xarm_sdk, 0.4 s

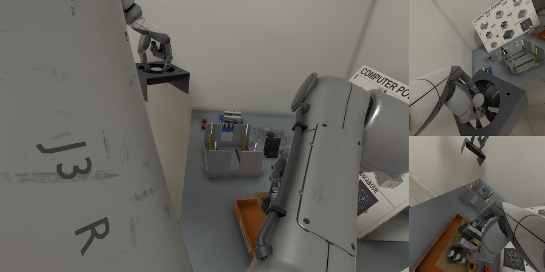R 391 -358 102, 0 1 -100, 67 74 0, 66, tips 12 9 134, 26 92 135, 7 90 135, -12 47 60. L 530 163 208, 0 0 -100, -83 56 1, 22, tips 14 -24 134, 17 -76 135, 7 -49 67, -11 -47 60. Base. Camera -1 -447 438, 69 52 -50, 63 -77 7
right.set_servo_cartesian([391.5, -357.7, 102.4, 179.8, -0.3, 137.9])
right.set_gripper_position(538)
right.move_thumb(11.8, 9.3, 134.1)
right.move_index(25.8, 92.5, 135.4)
right.move_middle(7.4, 89.7, 135.3)
right.move_ring(-11.5, 46.7, 60.3)
left.set_servo_cartesian([530.1, 162.8, 207.8, 179.7, 0.0, -124.3])
left.set_gripper_position(177)
left.move_thumb(14.3, -24.4, 133.9)
left.move_index(17.4, -75.7, 135.3)
left.move_middle(6.8, -48.8, 67.5)
left.move_ring(-10.9, -46.9, 60.3)
base.move(0.0, 0.0, 0.0)

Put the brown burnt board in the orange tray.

right.set_servo_cartesian([391.3, -357.6, 94.3, 179.9, -0.1, 137.7])
right.set_gripper_position(415)
right.move_thumb(12.8, 46.3, 127.1)
right.move_index(24.9, 72.7, 133.5)
right.move_middle(6.1, 70.7, 131.2)
right.move_ring(-11.0, 46.0, 60.6)
left.set_servo_cartesian([529.9, 162.9, 209.0, 179.7, 0.0, -124.3])
left.set_gripper_position(51)
left.move_thumb(11.3, -52.4, 125.0)
left.move_index(19.8, -48.7, 126.4)
left.move_middle(6.9, -48.1, 67.7)
left.move_ring(-10.9, -47.0, 60.3)
